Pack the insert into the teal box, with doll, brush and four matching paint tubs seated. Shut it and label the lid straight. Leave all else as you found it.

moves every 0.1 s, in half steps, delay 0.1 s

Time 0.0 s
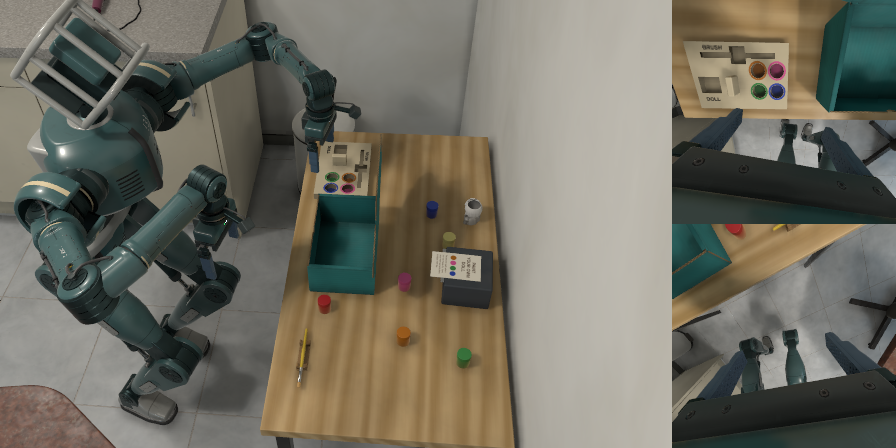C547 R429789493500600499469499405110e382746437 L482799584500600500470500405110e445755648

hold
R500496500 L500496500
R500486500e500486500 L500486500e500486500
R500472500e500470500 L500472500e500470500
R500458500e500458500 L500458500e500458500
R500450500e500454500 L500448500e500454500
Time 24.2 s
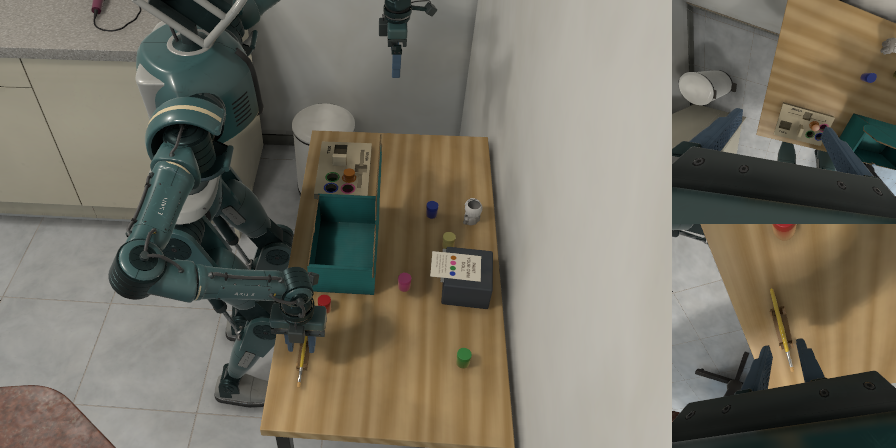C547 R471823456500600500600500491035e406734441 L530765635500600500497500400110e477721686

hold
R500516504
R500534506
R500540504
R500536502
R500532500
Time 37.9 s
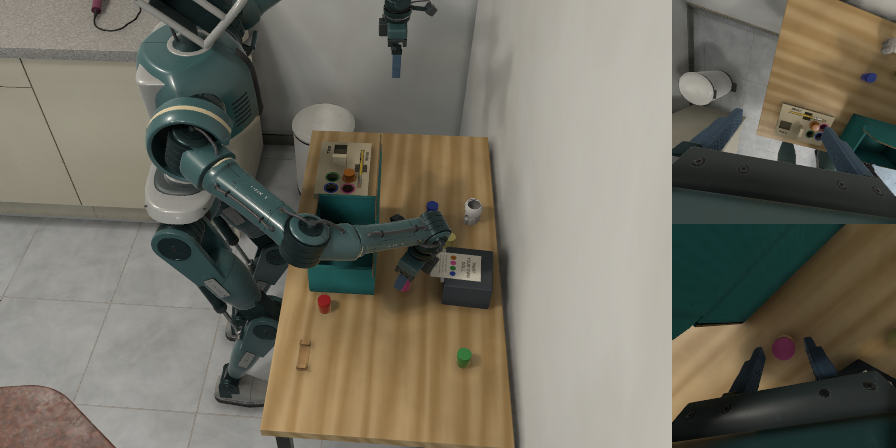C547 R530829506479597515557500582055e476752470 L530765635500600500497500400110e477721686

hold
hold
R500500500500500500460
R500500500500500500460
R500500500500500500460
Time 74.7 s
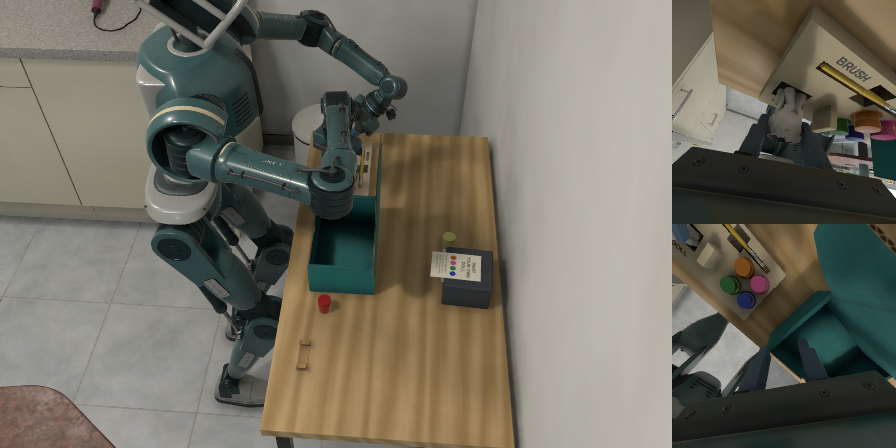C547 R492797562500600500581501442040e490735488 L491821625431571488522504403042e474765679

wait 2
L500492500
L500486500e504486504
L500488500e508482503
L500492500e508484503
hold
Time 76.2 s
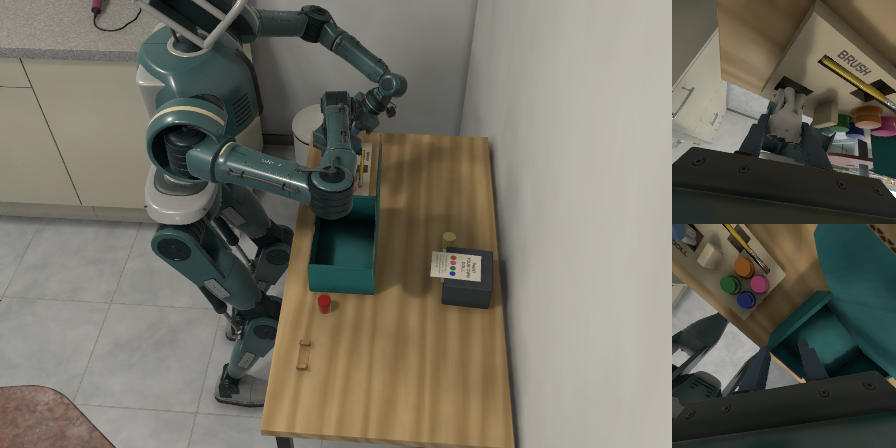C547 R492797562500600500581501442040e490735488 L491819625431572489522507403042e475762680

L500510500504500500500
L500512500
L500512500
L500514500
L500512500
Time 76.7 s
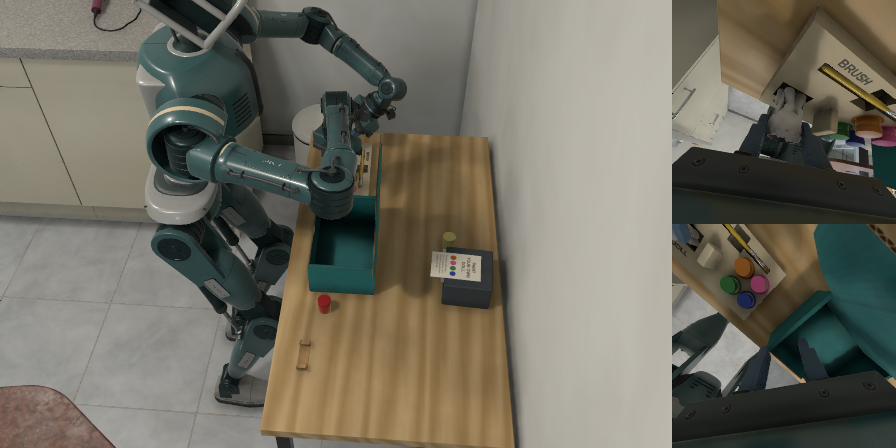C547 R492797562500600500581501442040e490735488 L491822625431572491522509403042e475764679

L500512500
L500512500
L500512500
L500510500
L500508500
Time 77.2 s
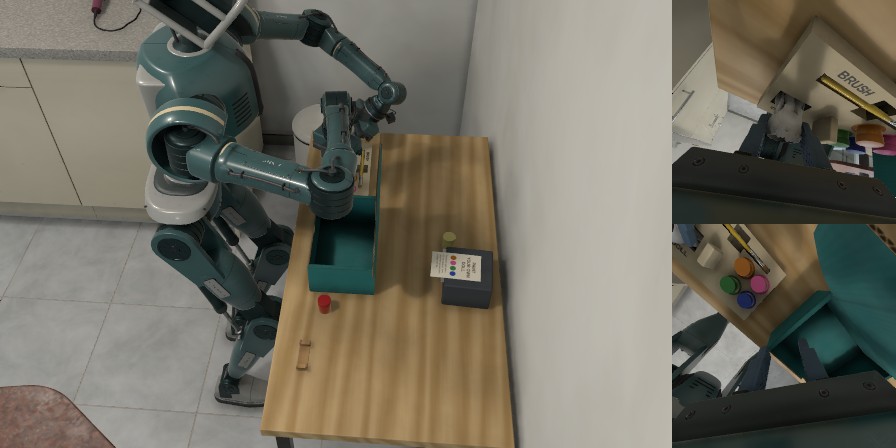C547 R492797562500600500581501442040e490735488 L491825625431572491522509403042e475765678

L500500500
hold
hold
hold
hold
hold
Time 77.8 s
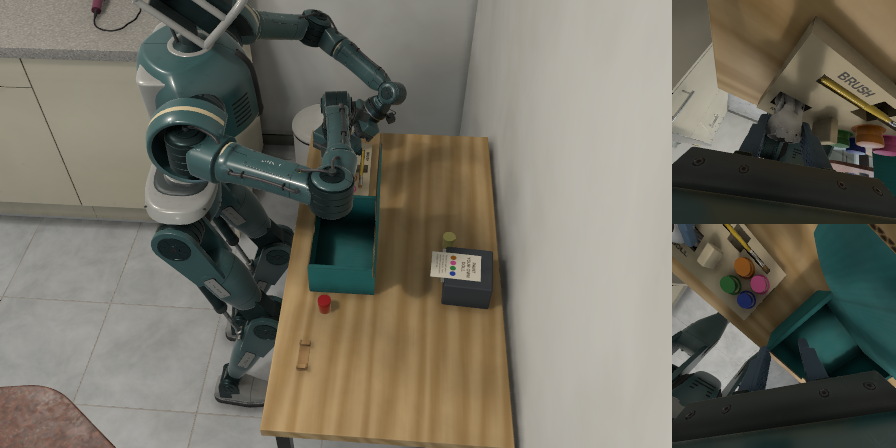C547 R492797562500600500581501442040e490735488 L491825625431572491522509403042e475765678

L500500500500500500512
hold
hold
hold
R500500496500502500495 L500498500
R496496474500510500500 L500478500
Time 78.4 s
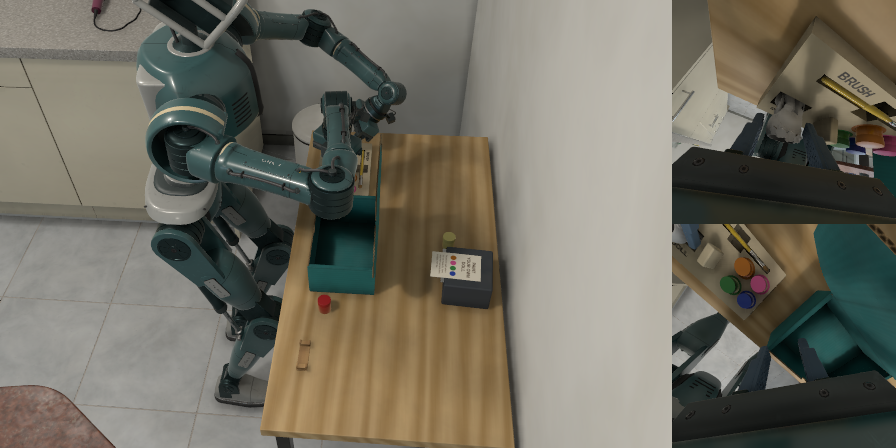C547 R492797562500600500581501442038e490735487 L491825625431572491522509403054e475765678

R494492446500518500500 L500456500500500498500
R490490422500528500500 L502456494501504490500
R489490409500534500500 L501470488503508482500
R489488405498536500500 L501486482504512474500
R489488407498536500500 L503496482504512470500
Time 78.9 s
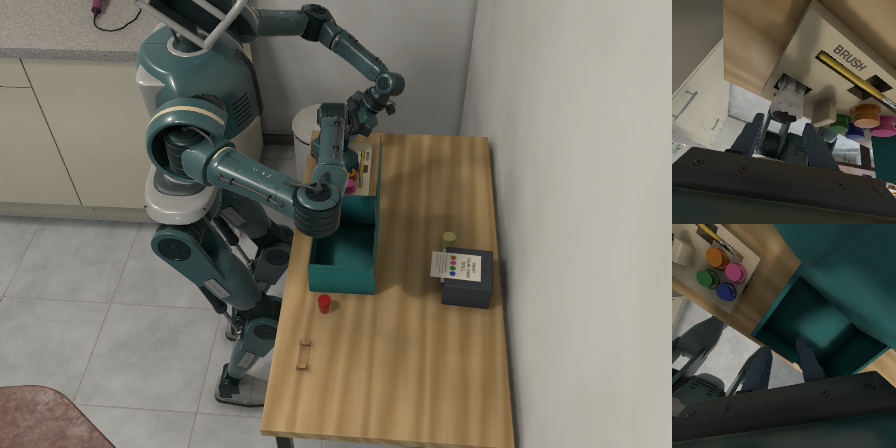C547 R490795545500600501567501425035e478734469 L491816624438578495519508402054e475761681

R489490409500536500500e426488425 L503502482502514468500
R491490408500536500500 L503502482500514466486
R491488410500536502500 L503502480500514466500
R489488411498536502500 L503502480500514468500
R489490409498536500500 L503502482498514472500
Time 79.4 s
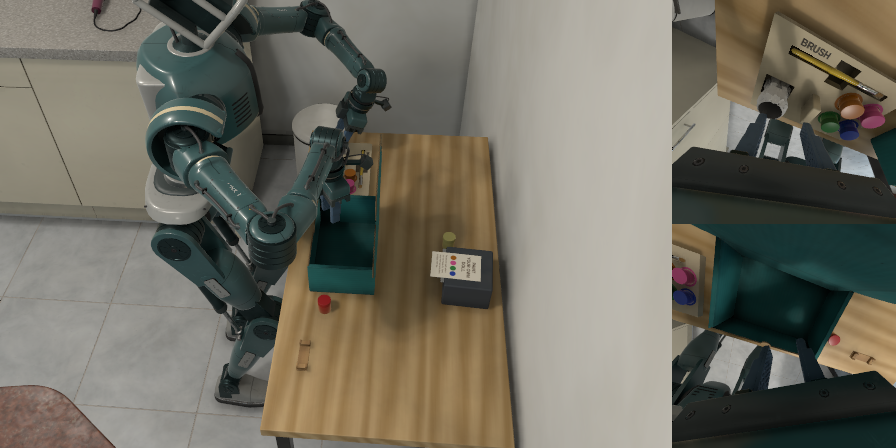C547 R487791521500600501539501408035e457732450 L491817619464593502509506401040e475759682

R489490409498536500500 L503500484498512476500
R491490408500536500500 L503500488499510480500
R491490406500536500500 L503500488497508482500
R492490412498532500500 L501502490497508484500
R490490422498528502500 L501502488497508484500
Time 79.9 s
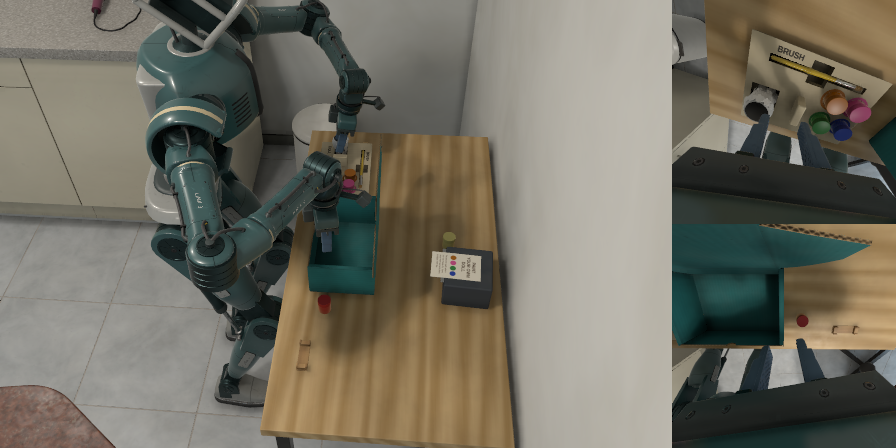C547 R485789497500600501507501400035e432732441 L492817615483599503500503400040e474759683

R494492438498522500500 L501502488497508484500
R495496454500516500500 L501502488497508484500
R498498474500510500500 L501502490497506486500
R499498488 L501504490497506488500
R500500496 L501506492497504492500
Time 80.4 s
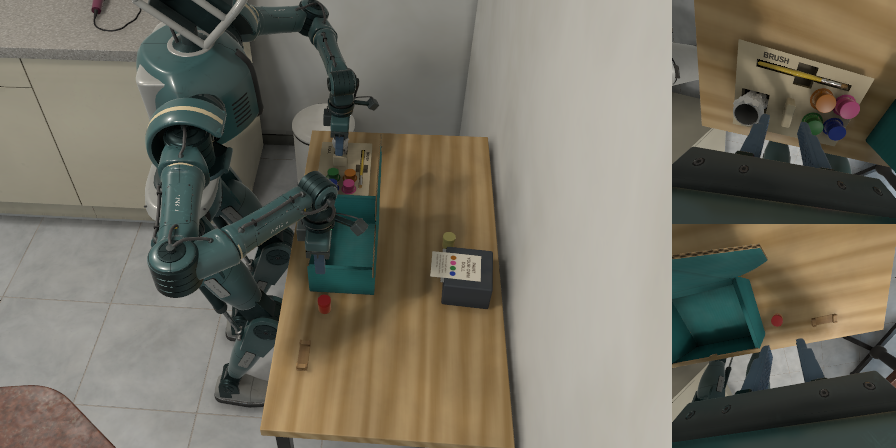C547 R483787485500600501492501400035e423732440 L493817612497600501494500400040e474760683

L500504496500502496500
L500502498
hold
hold
hold
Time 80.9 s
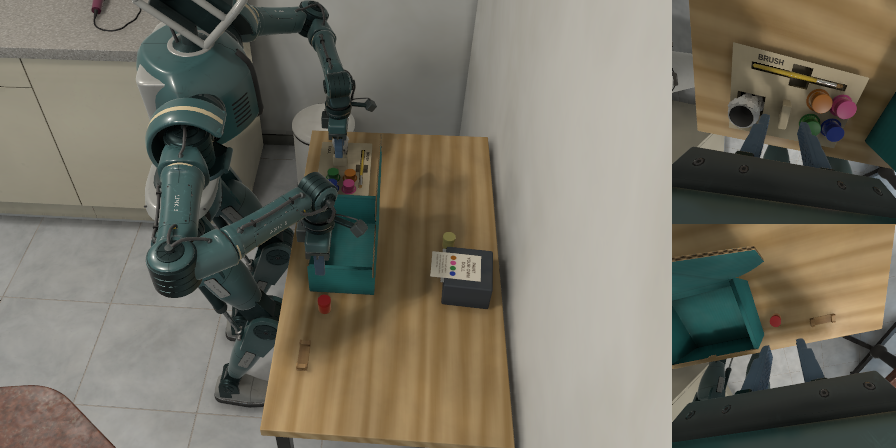C547 R483787485500600501492501400035e423732440 L493818611500600500492500400040e474760683

hold
L502518500
L502534500
L502542500e496512498
L502536500e498508498
L502532500e498508498
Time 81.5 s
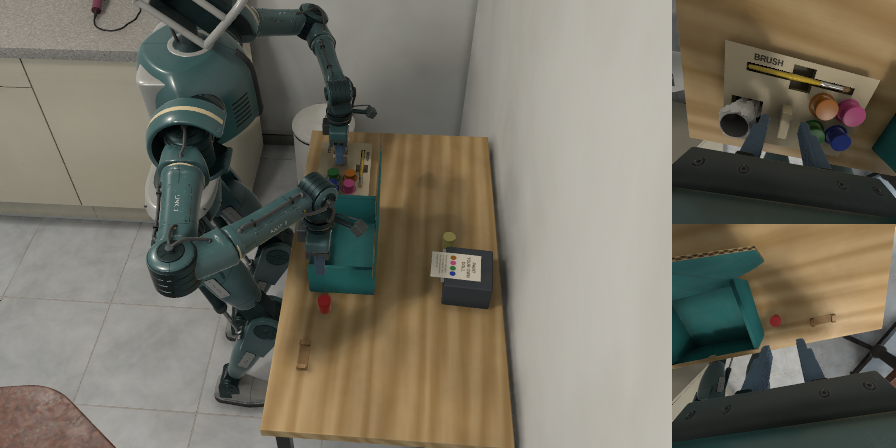C547 R483787485500600501492501400035e423732440 L493825611500600500492500400040e473763682

L498528500
L500516500
L500506500
hold
L500500500500500500460
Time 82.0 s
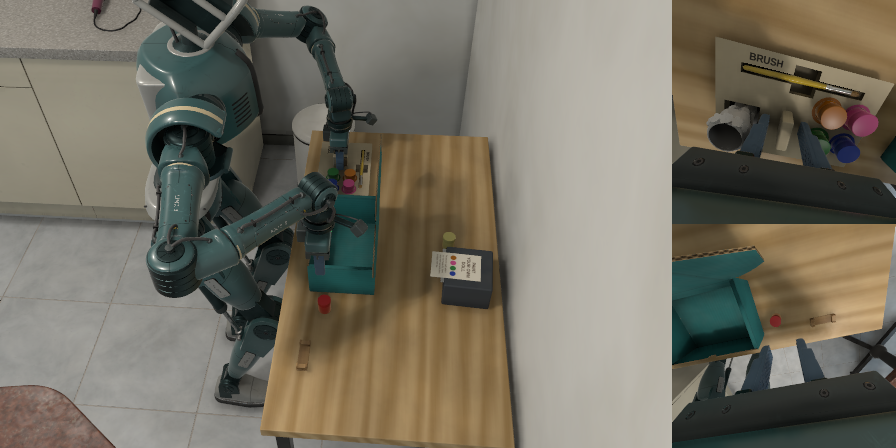C547 R483787485500600501492501400035e423732440 L493829611500600500492500400040e473764682

hold
hold
hold
hold
hold
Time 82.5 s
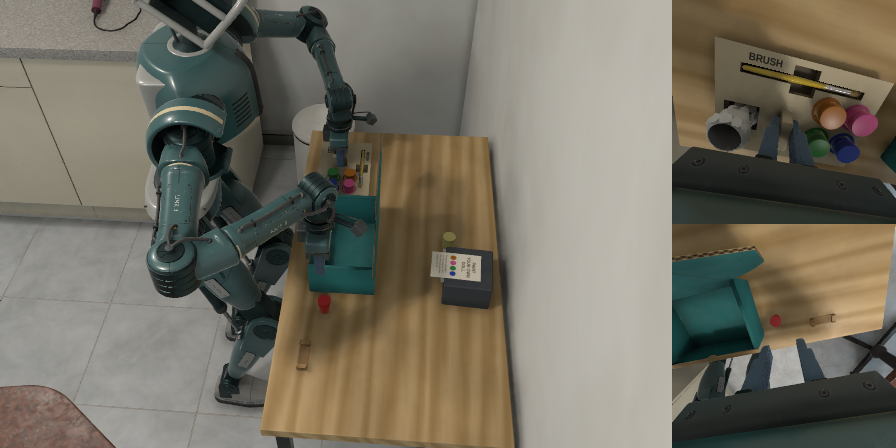C547 R483787485500600501492501400035e423732440 L493829611500600500492500400014e473764682

L500496500
L500476500
L500452500
L500434500
L500424500
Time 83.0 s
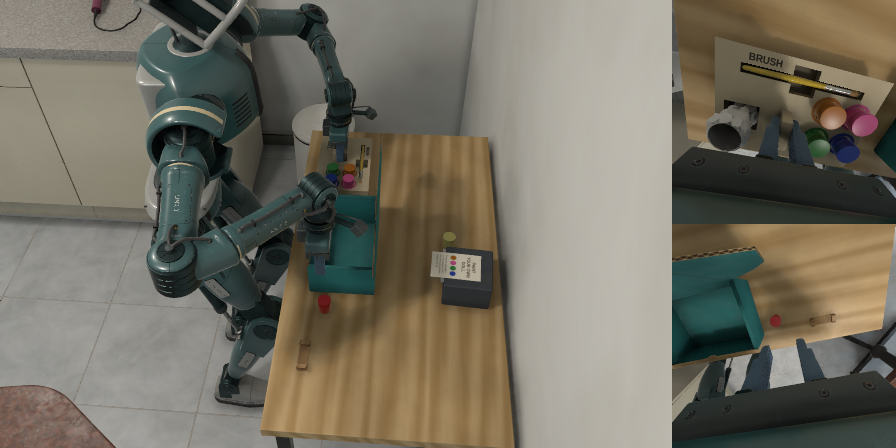C547 R483787485500600501492501400035e423732440 L493821611500600501492501400013e474761682

L500414498
L500410494
L498416472e534468477
L496432446
L496462422
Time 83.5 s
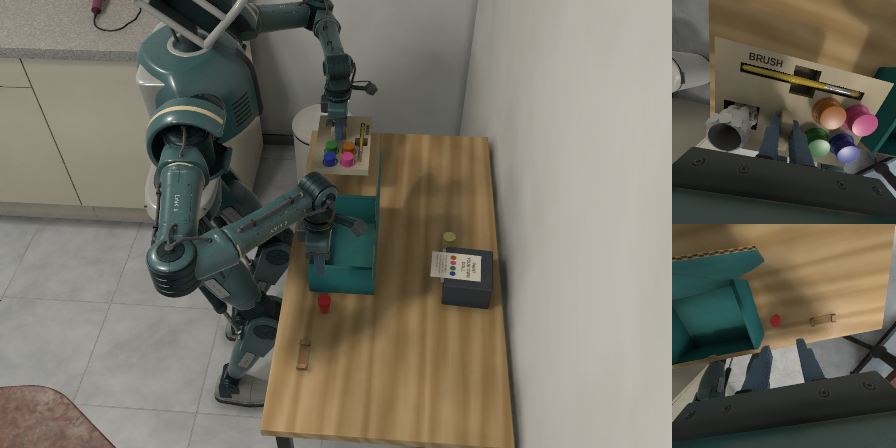C547 R483787485500600501492500400035e423732440 L493800605500600501492501400013e481754678

L497486408
L495498402
L495500402
L495500402e535500407
L495500404e534480409
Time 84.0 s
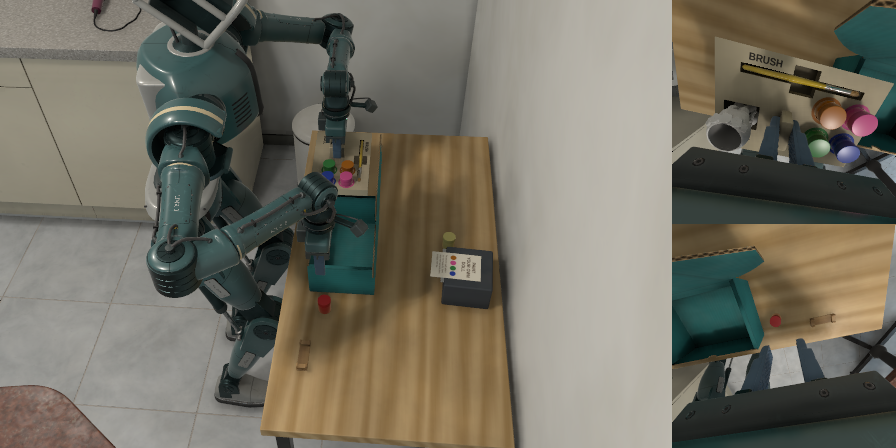C547 R483787485500600500492500400035e423732440 L491799580499600501492501400013e493756654

L495500404e528476410
R500500500 L495500402498502498500e519484406
L495500402
L495498404
L493500404
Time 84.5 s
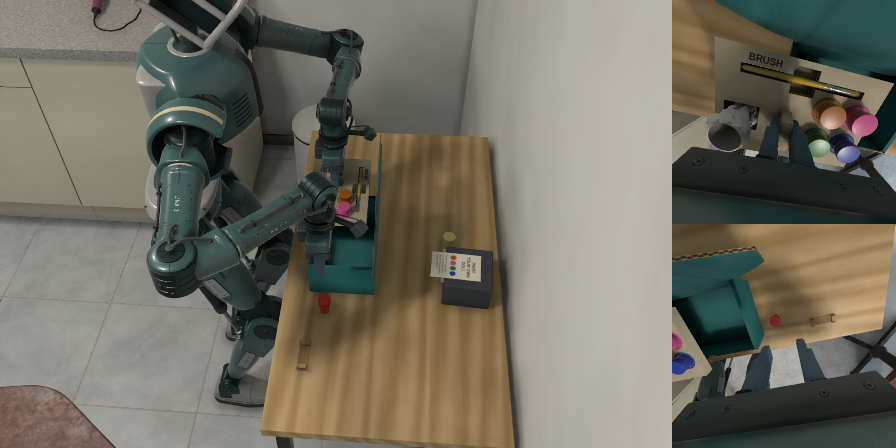C547 R483787485500600500492500400035e423732440 L490799555500600501492501400013e497752628

L495500406
L498502414
L501506428
L509512455
L515516481
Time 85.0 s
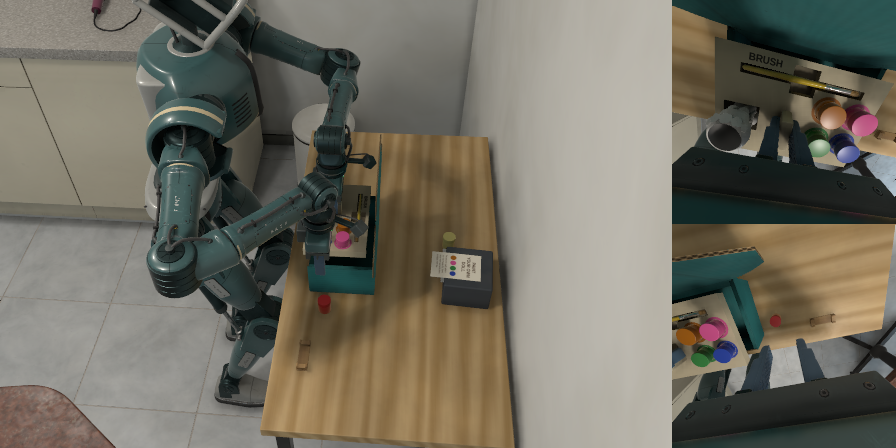C547 R483787484500600501492501400035e423732440 L490801535500600501491501400013e494752609

L514514497
L508508499
hold
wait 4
L502498502
L506502504
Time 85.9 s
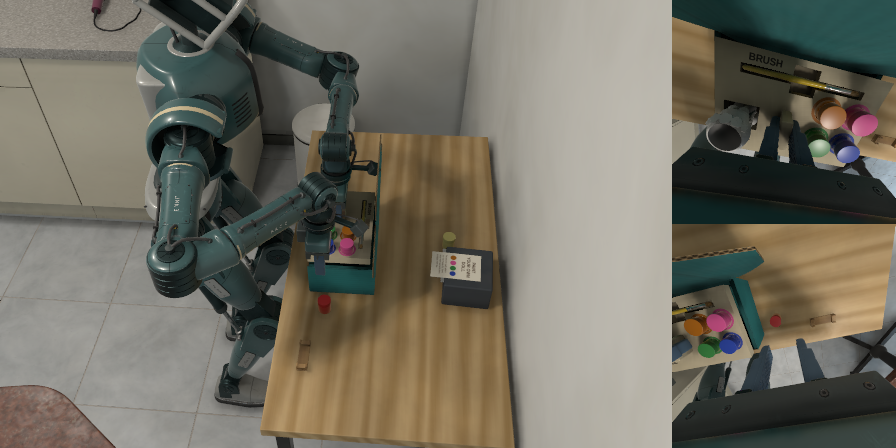C547 R483787485500600501492501400035e423732440 L492803534500600500491500400013e493753609

L508504505498500502500
L508506505
L508506503
L506506504
L504508504
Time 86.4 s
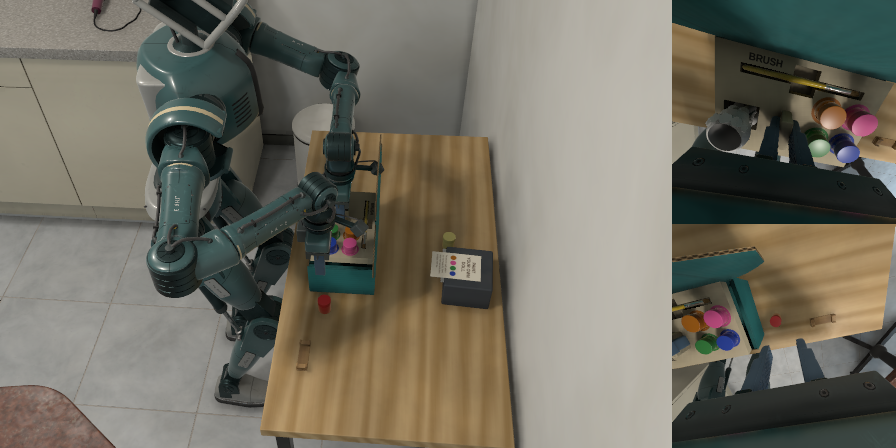C547 R483787485500600501492501400035e423732440 L494804536499600499491499400013e494754610

L502510502500500502500
L502510500
L500510498
hold
L498502500
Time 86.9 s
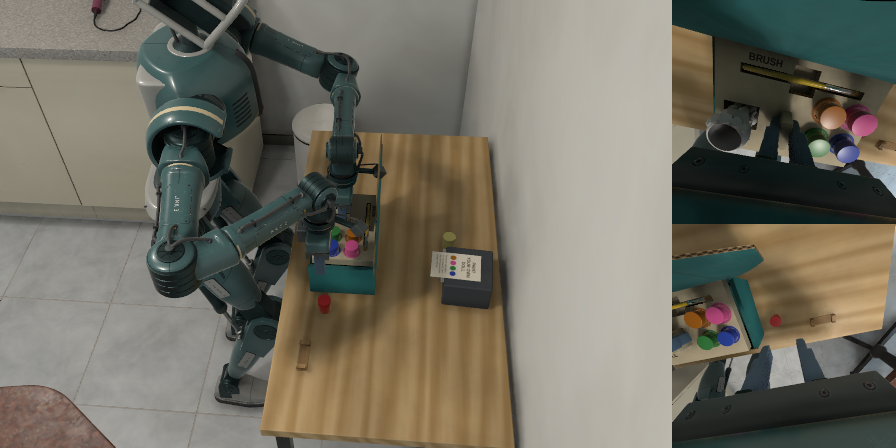C547 R483787485500600501492501400035e423732440 L495807536498600500491500400013e493755611

hold
L500500500
hold
L500516500
L500536500
L500552500
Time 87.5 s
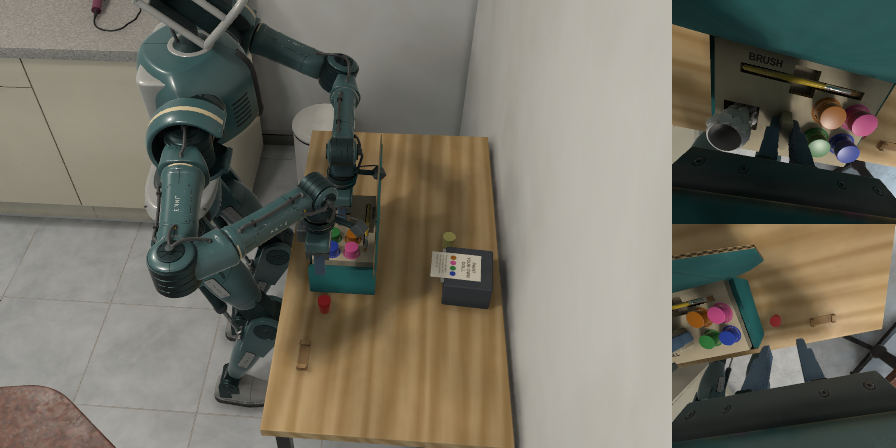C547 R483787485500600501492501400035e423732440 L494810536498600500491500400013e493757611

L502554500e494516498
L500552500
L500548500
L500542498
L500532500
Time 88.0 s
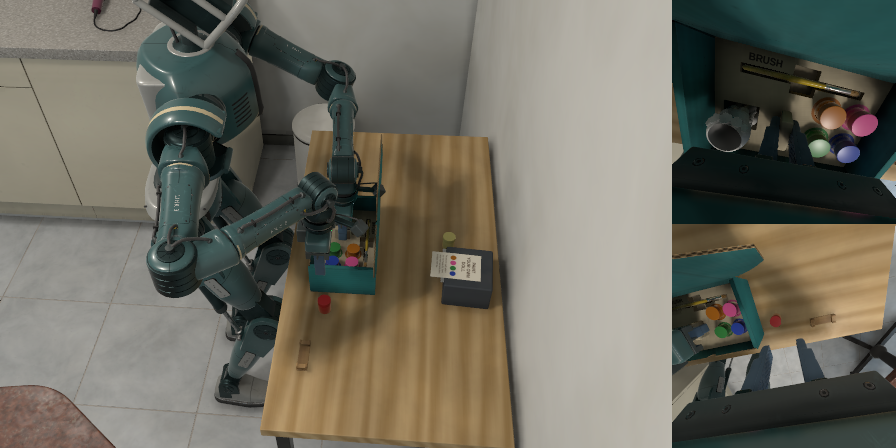C547 R483787485500600501492501400035e423732440 L495824536498600500491500400013e490762610

L502520502
L506510506
L508506505
L506506506
hold
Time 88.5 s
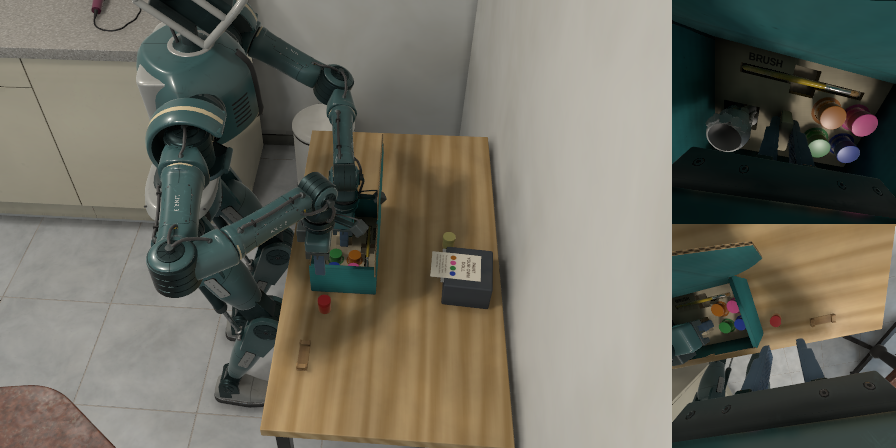C547 R483787485500600501492501400035e423732440 L496828537498600500491500400013e490764611

L500502502500500500510
L500500500500500500509
hold
hold
hold
L500500504
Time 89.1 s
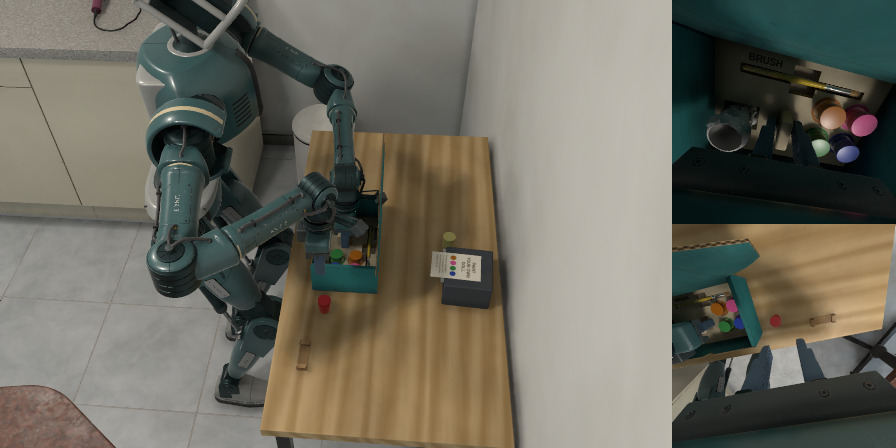C547 R483787485500600501492501400035e423732440 L496828537499600500491500400022e490764611

L501500510
L501500510
L500500504500500500504
L500500498
L499500492
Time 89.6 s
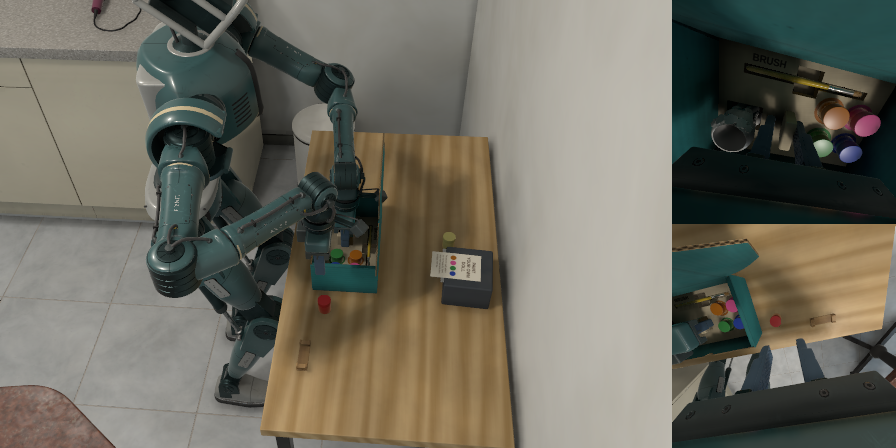C547 R483787485500600501492501400035e423732440 L496828538499600500491500400026e490764612

L497500490
L497500490
L499500492
hold
hold
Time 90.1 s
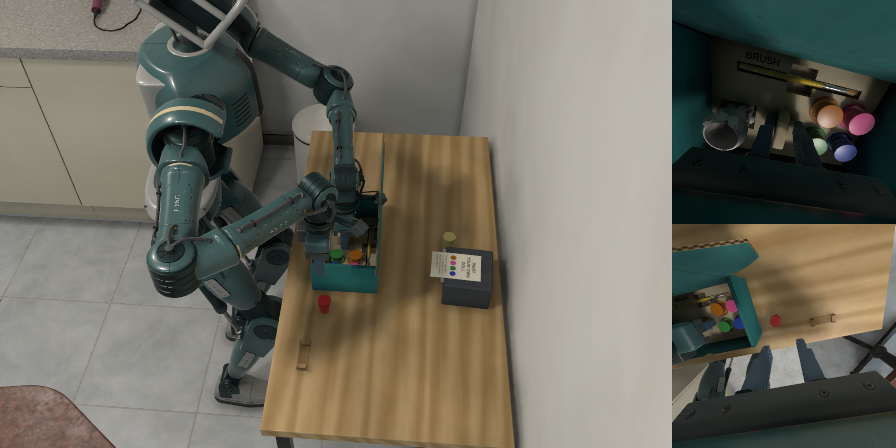C547 R483787485500600501492501400035e423732440 L496828536498600500491500400026e489764610

hold
hold
L500500500500500500494
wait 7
L500500500500500500503
hold
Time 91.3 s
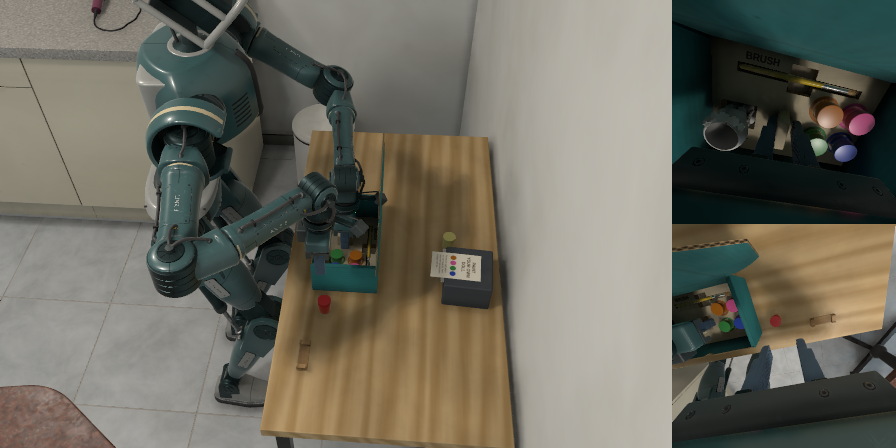C547 R483787485500600501492501400035e423732440 L496828536498600500491500400024e490764610

L500500500500500500494
hold
hold
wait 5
L500500500500500500512
hold
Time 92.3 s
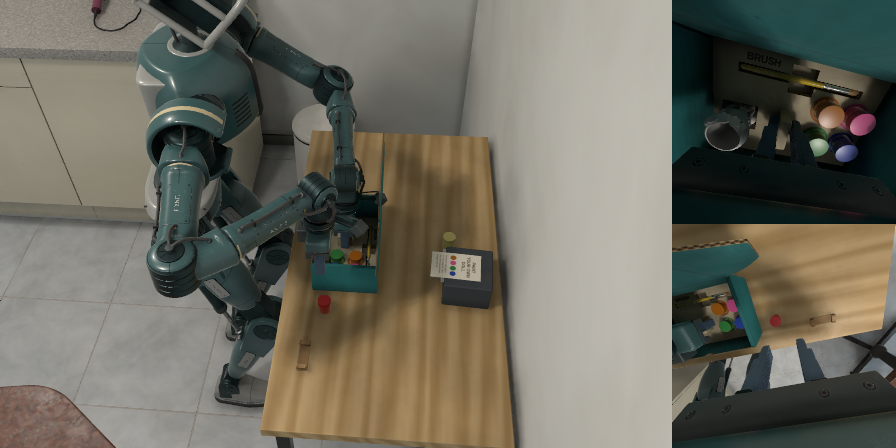C547 R483787485500600501492501400035e423732440 L496828536498600500491500400019e490764610

hold
hold
L500490500
L500468500
L500444500
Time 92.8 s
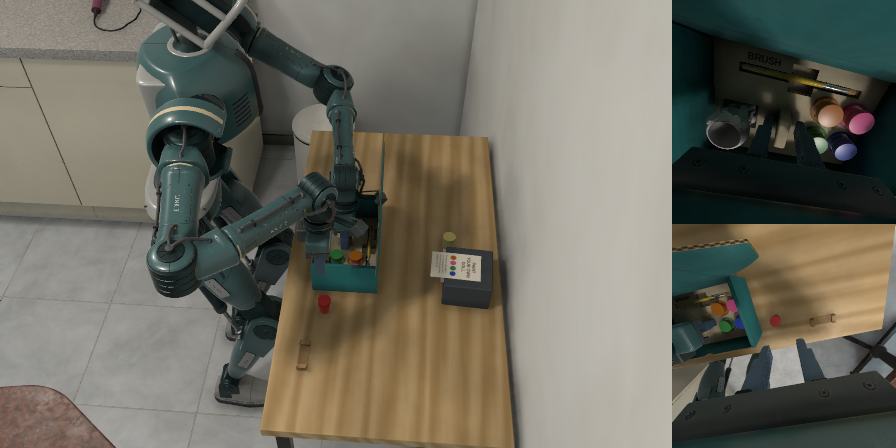C547 R483787485500600501492501400035e423732440 L496826536498600500491500400030e490763610

L500432500
L500428500
L500426502e514462503
L497432516e517464517
L496448552
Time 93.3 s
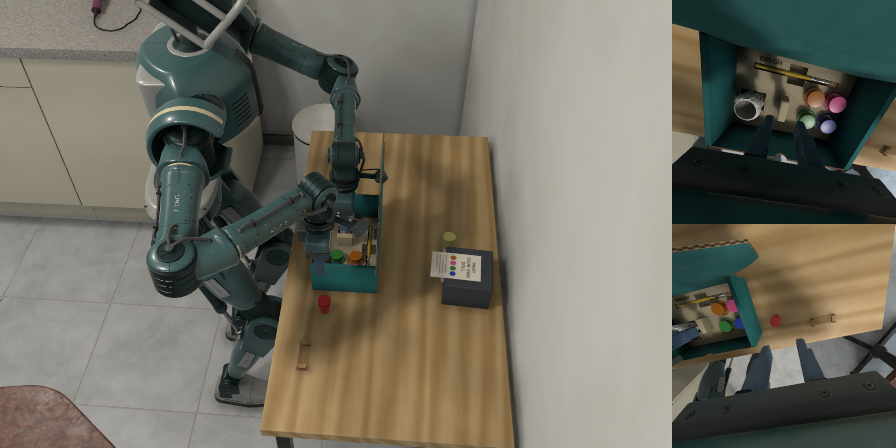C547 R483787485500600501492501400035e423732440 L496807537499600500491500400030e494754612

L496464585500498500500
L496474605
L494480609
L492482609502500500500
L494482605e495488601
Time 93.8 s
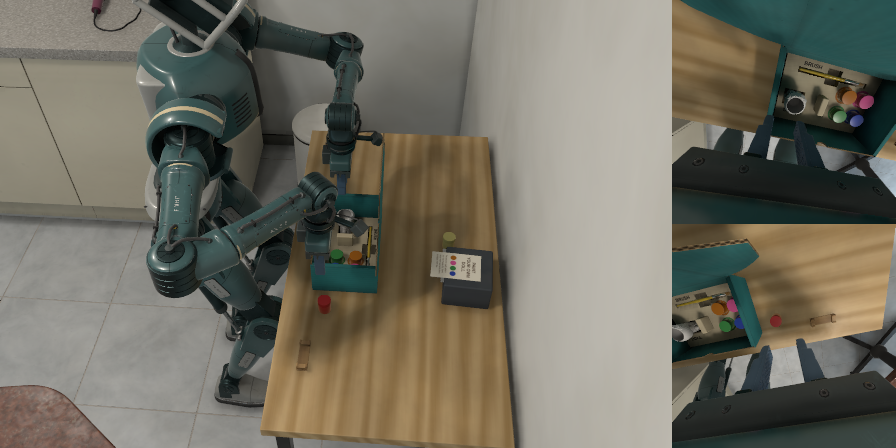C547 R483787485500600501492501400035e423732440 L494800563499600499492499400030e497753637

L495484595
L494488577
L494494559502500500500
L497496542
L500498524500500500500
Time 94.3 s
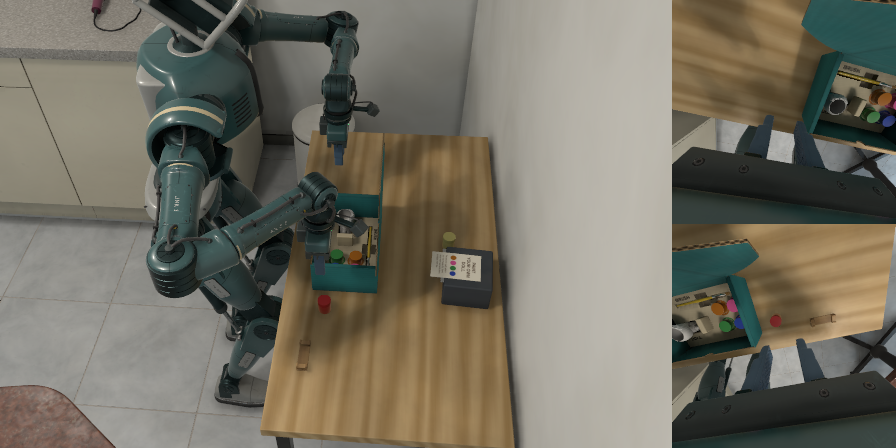C547 R483787485500600501492501400035e423732440 L493797581500600500492500400030e494751655

hold
hold
L500500500
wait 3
B499499500
B495495499
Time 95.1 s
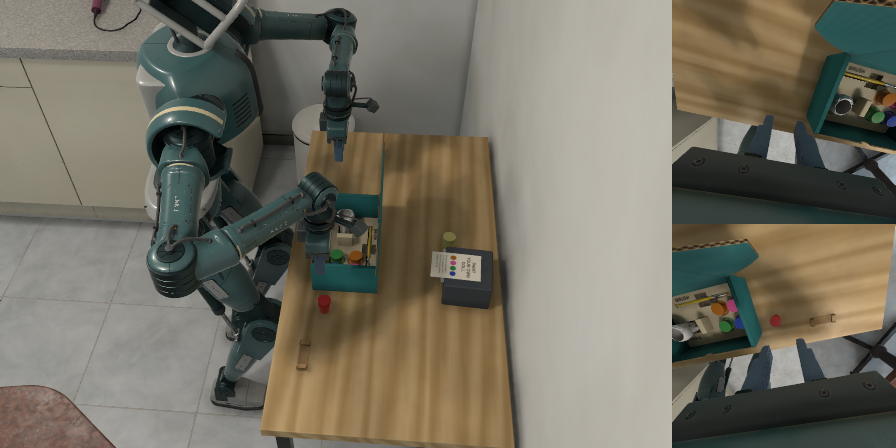C547 R483787485500600501492501400035e423732440 L493797582500600500492500400030e493751656

B488488497
B480480495
B474474493
B469470493
B466467492
